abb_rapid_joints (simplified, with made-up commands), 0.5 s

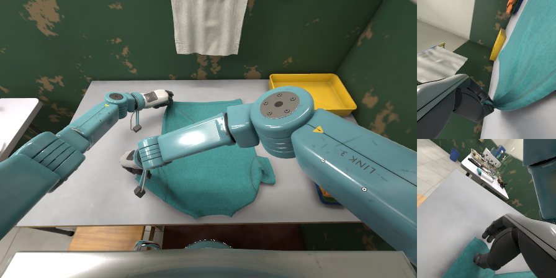R joints 79 -18 -118 69 50 -34 51, 373 222 33, 0 0 -100, 44 90 0, 37, tips 15 21 124, 21 73 125, 4 73 125. L joints 55 18 -47 33 -58 34 64, 685 172 41, 56 -15 -81, -35 85 -40, 0, tips 15 -43 122, 20 -56 126, 4 -53 123. Torso joints 331. Base. Head 0 56. Camera 131 0 595, 56 0 -83, 0 -100 0
T_ROB_R: MoveAbsJ [79.4,-17.5,-118.3,69.2,50.5,-34.0,50.9], v10, fine, tool0;
T_ROB_R: g_MoveTo 37.2;
T_ROB_R: Set_thumb [15.3,20.7,124.1];
T_ROB_R: Set_index [21.2,72.7,125.4];
T_ROB_R: Set_middle [4.2,73.2,125.0];
T_ROB_L: MoveAbsJ [55.1,17.7,-47.4,33.2,-58.0,33.8,63.6], v10, fine, tool0;
T_ROB_L: g_MoveTo 0.0;
T_ROB_L: Set_thumb [15.3,-43.4,122.2];
T_ROB_L: Set_index [19.5,-55.6,125.8];
T_ROB_L: Set_middle [4.1,-52.6,123.4];
Set_torso [331.2];
Set_base [0.0,0.0,0.0];
Set_head [0.0,56.1];

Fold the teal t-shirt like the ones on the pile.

T_ROB_R: MoveAbsJ [77.9,-18.1,-118.8,67.2,50.1,-33.1,50.3], v20, fine, tool0;
T_ROB_R: g_MoveTo 37.3;
T_ROB_R: Set_thumb [15.4,20.5,124.2];
T_ROB_R: Set_index [21.2,72.8,125.4];
T_ROB_R: Set_middle [4.3,72.8,125.2];
T_ROB_L: MoveAbsJ [55.1,17.8,-47.4,33.2,-58.0,33.8,63.6], v10, fine, tool0;
T_ROB_L: Set_thumb [17.7,-63.8,112.6];
T_ROB_L: Set_index [19.9,-36.2,117.5];
T_ROB_L: Set_middle [4.5,-47.6,120.8];
Set_base [-0.1,-0.1,0.0];
